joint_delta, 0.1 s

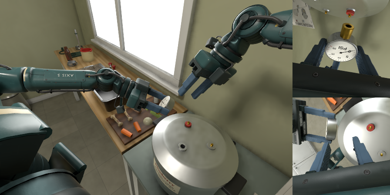R joints 115 1 -107 69 -38 69 9, 447 130 1179, -19 42 -89, 71 -57 -41, 46. L joints 97 85 -108 124 -36 27 -65, 420 192 1121, 40 -83 -38, 90 44 -2, 59. Torso joints 479. Base. Head 35 38. Camera 101 49 1420, 65 45 -61, 57 -82 0

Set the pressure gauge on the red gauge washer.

R497513496511546473626500 L478497505500554490416494 B500500500
